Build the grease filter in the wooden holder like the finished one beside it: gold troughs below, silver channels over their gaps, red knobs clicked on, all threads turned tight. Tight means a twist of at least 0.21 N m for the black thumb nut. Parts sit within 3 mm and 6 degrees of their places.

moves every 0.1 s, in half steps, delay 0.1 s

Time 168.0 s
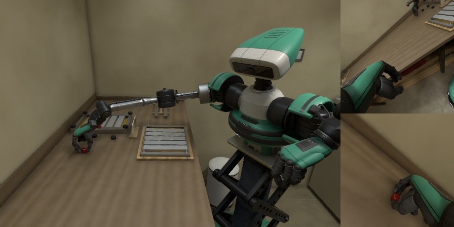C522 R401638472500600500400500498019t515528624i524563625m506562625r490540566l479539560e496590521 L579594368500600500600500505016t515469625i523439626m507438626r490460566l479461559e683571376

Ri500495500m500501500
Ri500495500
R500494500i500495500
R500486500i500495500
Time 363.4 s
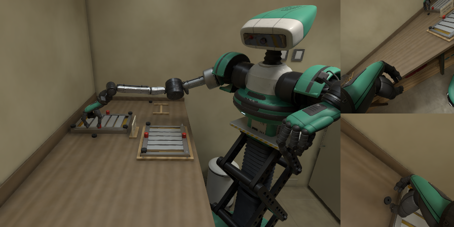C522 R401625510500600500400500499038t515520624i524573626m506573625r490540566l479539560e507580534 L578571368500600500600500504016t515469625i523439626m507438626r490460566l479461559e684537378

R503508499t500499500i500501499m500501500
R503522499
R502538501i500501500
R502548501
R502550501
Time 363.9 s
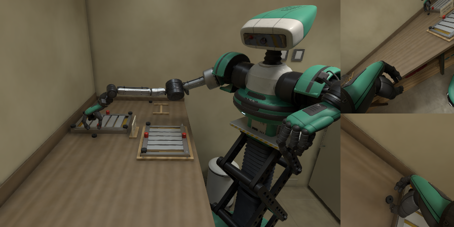C522 R402631510500600500400500499040t515519624i524574625m507574625r490540566l479539560e508582533 L578571368500600500600500504016t515469625i523439626m507438626r490460566l479461559e684537378

R502546501
R502530501
R500514500
R500504500
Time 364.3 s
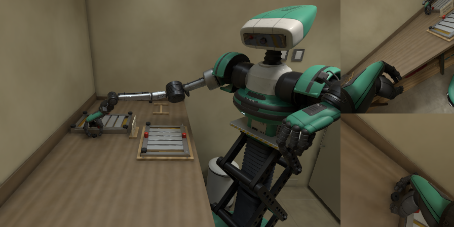C522 R402639510500600500400500499040t515519624i524574625m507574625r490540566l479539560e509584532 L578571368500600500600500504016t515469625i523439626m507438626r490460566l479461559e684537378

R500504500
hold
R500502500
R500500500
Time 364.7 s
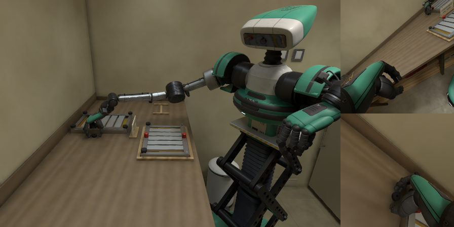C522 R402640510500600500400500499040t515519624i524574625m507574625r490540566l479539560e509584531 L578571368500600500600500504016t515469625i523439626m507438626r490460566l479461559e684537378

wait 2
R501496498t500505500i500495500m500495500
R501494498
Ri500495500
R500498500t500503500i500495500m500495500
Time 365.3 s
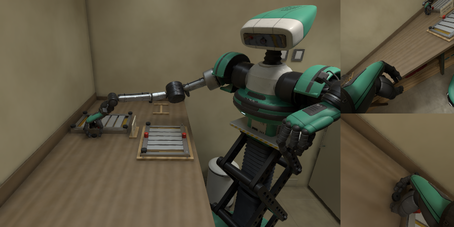C522 R402639510500600500400500499032t515523624i524570625m506570625r490540566l479539560e509584532 L578571368500600500600500504016t515469625i523439626m507438626r490460566l479461559e684537378

R500498500t500503500i500495500m500495500
Ri500495500m500495500
Rt500503500i500494500m500495500
Rt500503500i500495500m500495500
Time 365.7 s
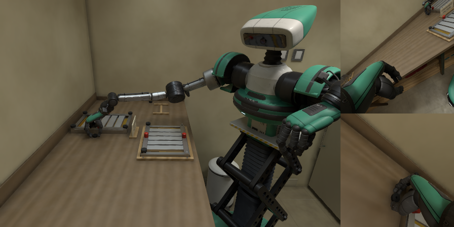C522 R402639510500600500400500499024t515526624i524564626m506565625r490540566l479539560e509584532 L578571368500600500600500504016t515469625i523439626m507438626r490460566l479461559e684537378

Rt500499500i500494500m499500500
R500498500i500494500m500501500
R500494500i500494500
R500486500t501506499i500499499m500497499
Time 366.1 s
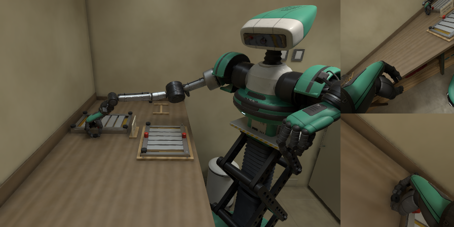C522 R402639510500600500400500499022t515524624i524559626m506564626r490540566l479539560e509584532 L578571368500600500600500504016t515469625i523439626m507438626r490460566l479461559e684537378

R500470500t501512498i499498498m500494498r500501498l500501498
R503452499500498500500t501511498r500500497l501500497
R514436496500494500500m500496499
R529426489500490500500t501509498i499495498m500495498r500500497l501500498
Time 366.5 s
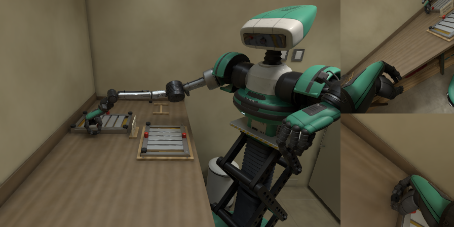C522 R402631510500600500400500498019t515527624i524559625m506563625r490540564l479539557e509583535 L578571368500600500600500504016t515469625i523439626m507438626r490460566l479461559e684537378

R551420480500484500500t501511497i499494498r500500497l500500498e518500559
R572418470500476500500t501512497m500494498l500500498
R588420465501470498500t501514496i499493498m499493497r500500497l500500498
R596424461501468498500t501515496m499492497l500501498
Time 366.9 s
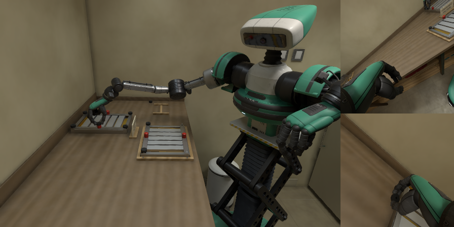C522 R416613504499600500402499482019t515527624i524559625m507563625r490540561l479539555e514583548 L578571368500600500600500504016t515469625i523439626m507438626r490460566l479461559e684537378

R602432457499466497500r500501497l501501498
R607446454499464497500l500501498
R612466452499460497500r500501498l500501498
R616482451501458498500
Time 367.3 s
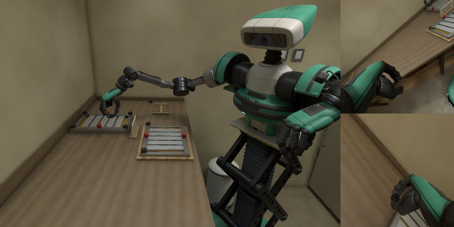C522 R437602495499600500409499458018t515527624i524559625m506563625r490541558l479541552e519582559 L578571368500600500600500504016t515469625i523439626m507438626r490460566l479461559e684537378

R621494451501458498500
R623500449499460497500r500501499l500501499
R622504447499458497500e524490534
R622506447501458498500
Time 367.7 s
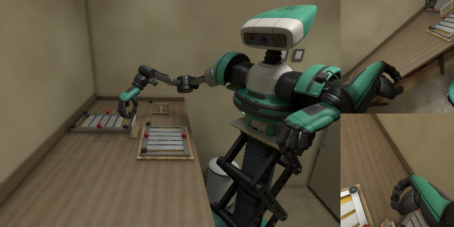C522 R459601486499600500422499437018t515527624i524558625m506563625r490541557l478542551e525581567 L578571368500600500600500504016t515469625i523438626m507438626r490460566l479461559e684537378

R621512449501458498500r499502499
R619516450499460497500
R611518454499462497500
R599516458499466497500
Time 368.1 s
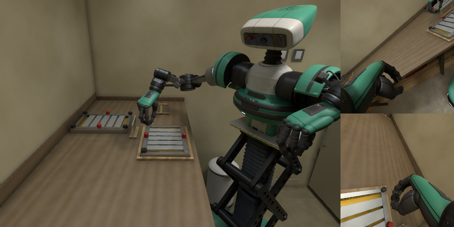C522 R483604475499600500443500418018t515527624i524558625m506563625r490543556l478542551e528581570 L578571368500600500600500504016t515469625i523438626m507438626r490460566l479461559e684537378

R575514467499474497500
R550508479499482497500
R525504489t500513497m500493498
Rt500510497i499495498m500495498
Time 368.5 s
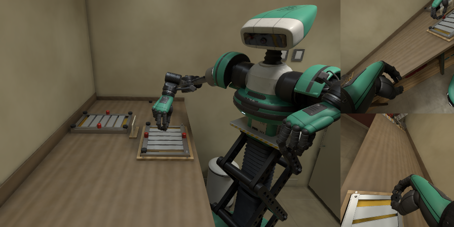C522 R497606469500600500458500409018t515527624i524558625m506563625r490543556l478542551e529583569 L578571368500600500600500504016t515469625i523438626m507438626r490460566l479461559e684537378

Rt500510498
hold
hold
hold
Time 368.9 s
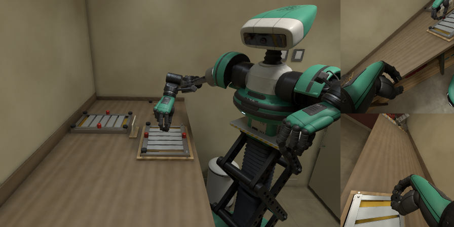C522 R498606469500600500458500409019t515527624i524558625m506562625r490543556l478542551e529583569 L578571368500600500600500504016t515469625i523439626m507438626r490460566l479461559e684537378

B498498500
B490493500
B480486500
B471479500
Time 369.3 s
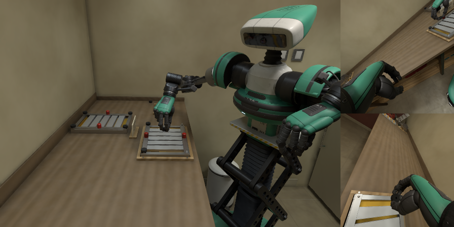C522 R498607471500600500458500409019t515527624i524558625m506562625r490543556l478542551e530583573 L579572370501600501600499504016t515469625i523438626m507438626r490460566l479461559e686537382

B465474500
B462471500
B464472500
B469477500
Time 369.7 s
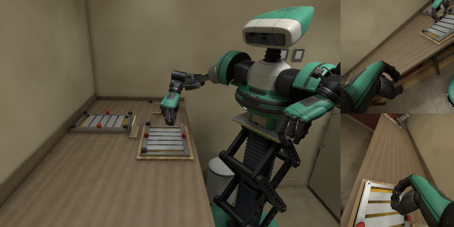C522 R506606489500600499458500409019t515527624i524558625m506562625r490543556l478542551e537583591 L586571388500600500600500504016t515469625i523439626m507438626r490460566l479461559e693537399

B477483500
B487491500
hold
hold
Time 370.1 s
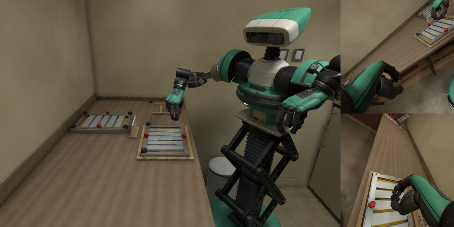C522 R510606499500600499458499409019t515527624i524558625m506562625r490543556l478542551e541583598 L591571398500600500600500504016t515469625i523439626m507438626r490460566l479461559e696537407

hold
hold
hold
hold
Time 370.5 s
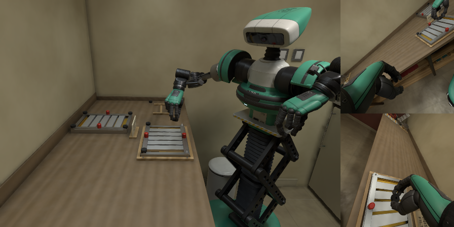C522 R509606497500600500458500409019t515527624i524558625m506562625r490543556l478542551e540583598 L590571396500600500600500504016t515469625i523439626m507438626r490460566l479461559e696537406

hold
hold
hold
hold
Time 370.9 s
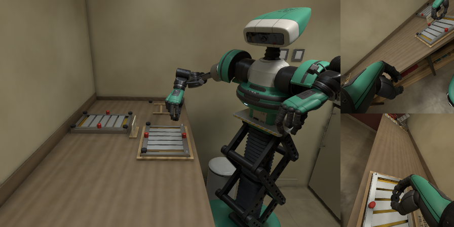C522 R509606498500600500458500409019t515527624i524558625m506562625r490543556l478542551e541583598 L590571397500600500600500504016t515469625i523439626m507438626r490460566l479461559e696537406

hold
Re492466512
Rt501512497i499496499e486434523
R501500498m500494498e486424523
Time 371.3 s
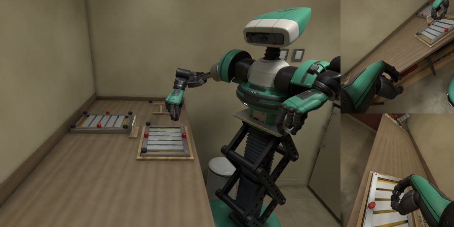C522 R509606498500600500458500409019t515527624i524558625m506562625r490543556l478542551e539577600 L590571397500600500600500504016t515469625i523439626m507438626r490460566l479461559e696537406

Rm500495498e488434515
Re492444512
Re495454509
Re496462505
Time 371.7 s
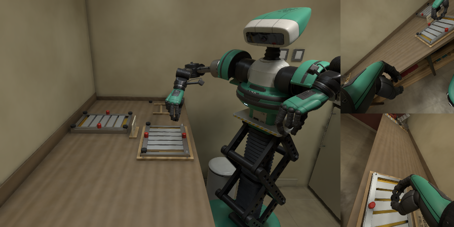C522 R509606498500600500458500409019t515527624i524559625m506563625r490543556l478542551e537565602 L590571397500600500600500504016t515469625i523439626m507438626r490460566l479461559e696537406

Re497468503
Re497476501
Re499476504
hold
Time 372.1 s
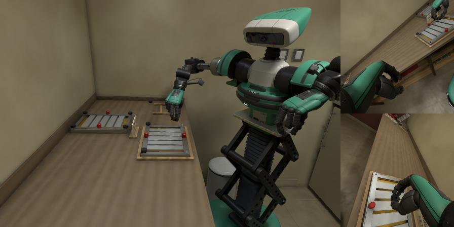C522 R509606498500600500458500409019t515527624i524559625m506563625r490543556l478542551e536559603 L590571397500600500600500504016t515469625i523439626m507438626r490460566l479461559e696537406

Re499486502
R502500501
Re497480501
hold
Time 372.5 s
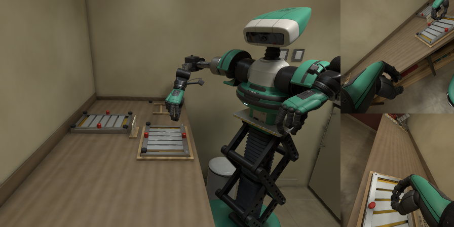C522 R509606498500600500458500409019t515527624i524559625m506563625r490543556l478542551e536556603 L590571397500600500600500504016t515469625i523439626m507438626r490460566l479461559e696537406

Re496482499
hold
hold
R502502501e498490499
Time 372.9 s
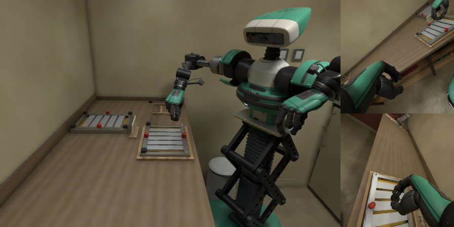C522 R509606498500600500458500409019t515527624i524559625m506563625r490543556l478542551e536554603 L590571397500600500600500504016t515469625i523439626m507438626r490460566l479461559e696537406

Re498482499 Le499494502
hold
Re498490499
Le501506498
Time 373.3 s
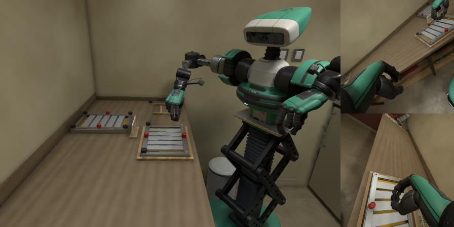C522 R510606498500600500458500409019t515527624i524559625m506563625r490543556l478542551e536552603 L590571397500600500600500504016t515469625i523438626m507438626r490460566l479461559e696536407

Re499482497 Le501508498
hold
Re499474497 Le498500499
hold
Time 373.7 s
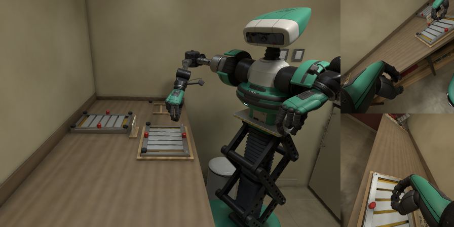C522 R509606498500600499458500409019t515527624i524559625m506563625r490543556l478542551e536548603 L590571397500600500600500504016t515469625i523439626m507438626r490460566l479461559e696537406

hold
hold
hold
R501498496500486500500
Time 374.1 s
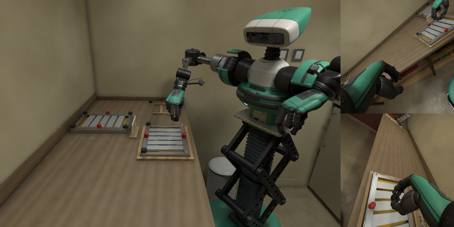C522 R509606498500600500458500409019t515527624i524559625m506563625r490543556l478542551e536547603 L590571397500600500600500504016t515469625i523439626m507438626r490460566l479461559e696537406

R503496491500470500500
R506494483500446500500e481494483
R508494475500426500500e469490466
R511494468500410500500t501513497i498495498m500493497
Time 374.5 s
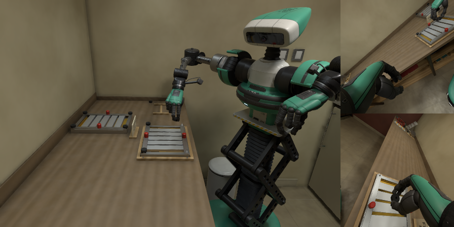C522 R511606495500600500484500401019t515527624i524559625m506563625r490543556l478542551e532546599 L590571397500600500600500504016t515469625i523439626m507438626r490460566l479461559e696537406

R512492466500400500500t501514496i498494498
R512494464500394500500t501516496i498493498m500492497
R514494465498392499500i499493498
R515496463498394499500e450492394
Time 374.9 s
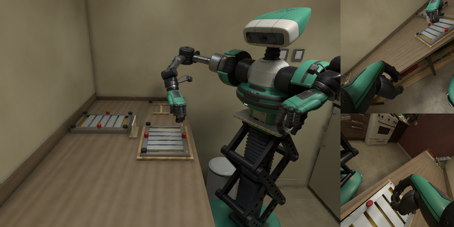C522 R513605488500600501553501415018t515527624i523559625m507563625r490543556l478542551e521543582 L590571397500600500600500504016t515469625i523439626m507438626r490460566l479461559e696537406

R514498465498394499500e458490384
R512500464499394502500e466498378
R514502465499394502500e477500378
R514508465500394500500e487504377
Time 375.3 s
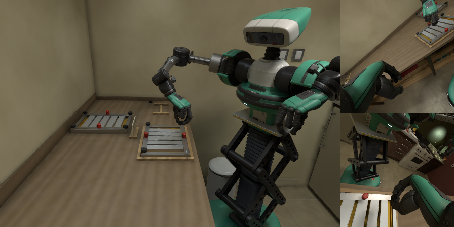C522 R516604480500600500599500484018t515528624i524559625m507563625r490543556l478542551e514542558 L590571397500600500600500504016t515469625i523439626m507438626r490460566l479461559e696537406

R514516467500394500500e497506379
R512528466499396502500e507506382
R514542467499396502500e515508389
R514552467499398502500e521510402
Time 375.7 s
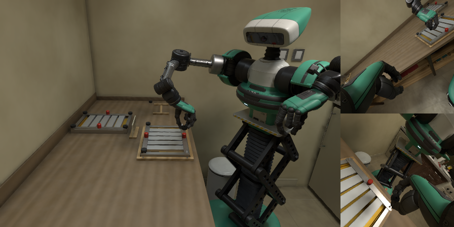C522 R518608474500600500588500547018t515528624i524559625m507563625r490543556l478542551e515544534 L590571397500600500600500504016t515469625i523439626m507438626r490460566l479461559e696537406

R513556469499402502500e523516415
R509552474499420502500e522514438
R508548482500440500500
R504534489500464500500
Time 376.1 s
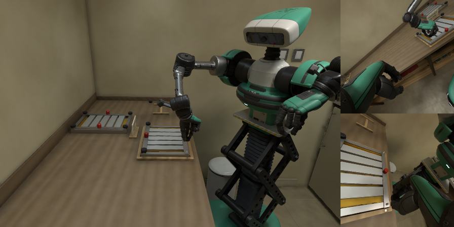C522 R521620467500600500539500592018t515528624i524559625m507563625r490543556l478542551e519547520 L590571397500600500600500504016t515469625i523439626m507438626r490460566l479461559e696537406

R501522496500484500500t501513496i499494498m499493497
R500510500t500510497i499496498m499494497
R500504500
R500500500499500502500i499496499m500494498
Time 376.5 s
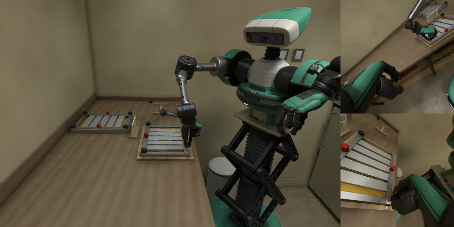C522 R521624467500600500532499595019t515527624i524559625m506563625r490543556l478542551e519549518 L590571397500600500600500504016t515469625i523439626m507438626r490460566l479461559e696537406

R500500500
hold
hold
R498502499
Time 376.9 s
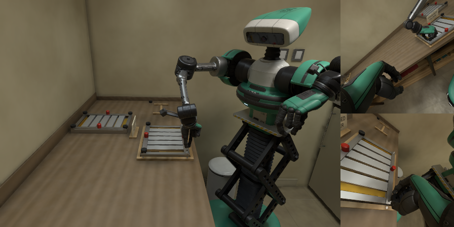C522 R521624466500600500532500595019t515527624i523559626m506563625r490543556l478542551e519549518 L590571397500600500600500504016t515469625i523439626m507438626r490460566l479461559e696537406

R497506497
R497512497
R497516497
R497518497
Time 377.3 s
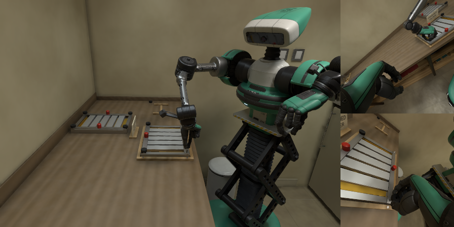C522 R520626466500600500532500595019t515527624i523559626m506563625r490543556l478542551e520550517 L590571397500600500600500504016t515469625i523439626m507438626r490460566l479461559e696537406

R499516497
R500510500
R500508500t500511497i499495498
R500510500t500513497i499494498m500493497
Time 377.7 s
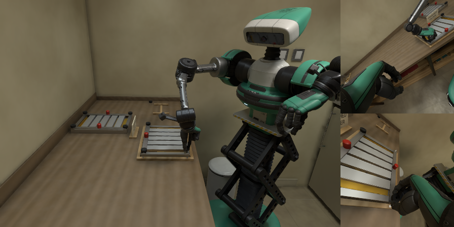C522 R520628466500600500532500595019t515527624i523559626m506563625r490543556l478542551e520551517 L590571397500600500600500504016t515469625i523439626m507438626r490460566l479461559e696537406

Rt501515496
Rt501516496m499493497
Rm499493498
hold
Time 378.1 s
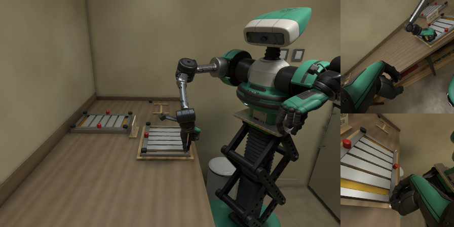C522 R520628466499600500532500595018t515527624i523558625m506562624r490543556l478542551e520551517 L590571397500600500600500504016t515469625i523439626m507438626r490460566l479461559e696537406

hold
R497506501
R496506505
hold
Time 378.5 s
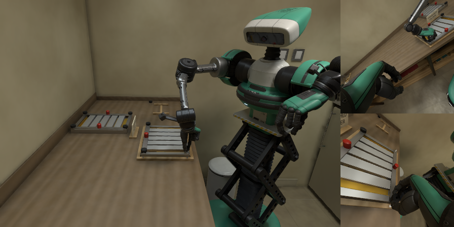C522 R520628466500600500532500595018t515527624i523558625m506562624r490543556l478542551e520551517 L590571397500600500600500504016t515469625i523438626m507438626r490460566l479461559e696537406

R501506504
R503506503
R503506503
R504506501
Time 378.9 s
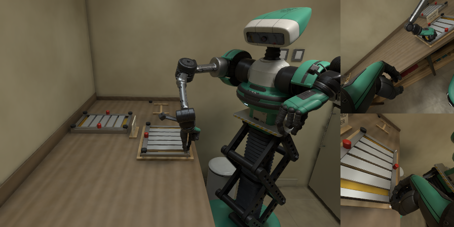C522 R520628466499600500532500595018t515527624i523558625m506562624r490543556l478542551e520551517 L590571397500600500600500504016t515469625i523439626m507438626r490460566l479461559e696537406

R504506499
hold
R501506498
hold
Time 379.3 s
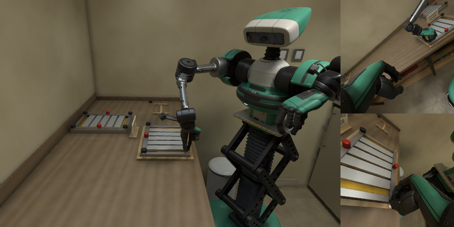C522 R520628466499600500532500595018t515527624i523558625m506562624r490543556l478542551e520552517 L590571397500600500600500504016t515469625i523438626m507438626r490460566l479461559e696537406

R499506497
R497506497
R496506499
R496506501t499515496i499494498
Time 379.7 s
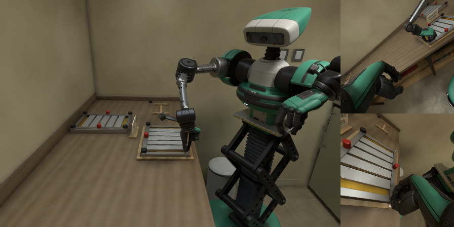C522 R520628465500600500532500595018t515528624i523559625m506562624r490543556l478542551e520552517 L590571397500600500600500504016t515469625i523439626m507438626r490460566l479461559e696537406

R495506502
R497506503
hold
R499508502
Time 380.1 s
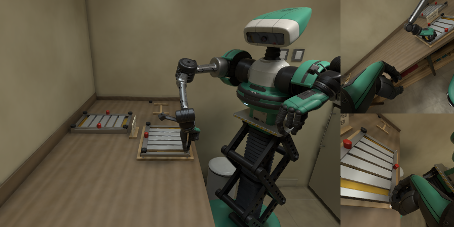C522 R519628466500600500532500595018t514528624i523558625m506563624r490543556l478542551e520552517 L590571397500600500600500504016t515469625i523438626m507438626r490460566l479461559e696537406

R502510501
hold
hold
hold
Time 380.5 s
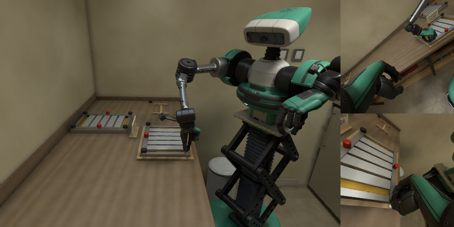C522 R520628466499600500532500595018t514527624i523558625m506562624r490543556l478542551e520552517 L590571397500600500600500504016t515469625i523439626m507438626r490460566l479461559e696537406

R497508501
R497506503
R498506506
Re499494502
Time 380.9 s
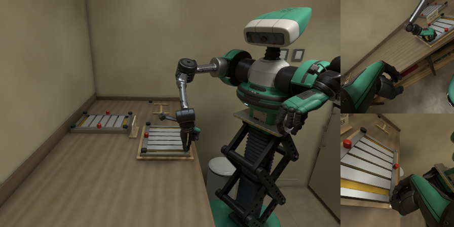C522 R519628466500600500532500595018t514527624i523558625m506562624r490543556l478542551e520552517 L590571397500600500600500504016t515469625i523439626m507438626r490460566l479461559e696537406

R503506503
Rt502516496
R504506501
R504506501
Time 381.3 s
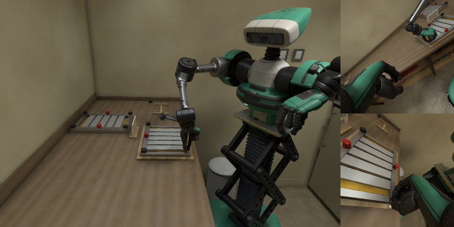C522 R520628466499600500532500595018t514527624i523558625m506562624r490543556l478542551e520551517 L590571397500600500600500504016t515469625i523439626m507438626r490460566l479461559e696537406

R503506499
hold
R501506498
R499506497
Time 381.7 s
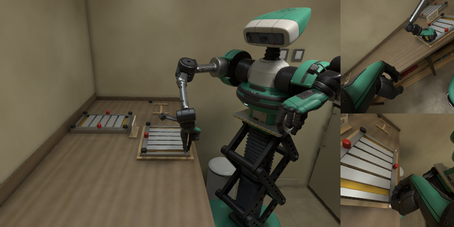C522 R520628466499600500532500595018t515527624i524558625m506562624r490543556l478542551e520551517 L590571397500600500600500504016t515469625i523439626m507438626r490460566l479461559e696537406

R497506497
R496506499
R496506501
R495506502
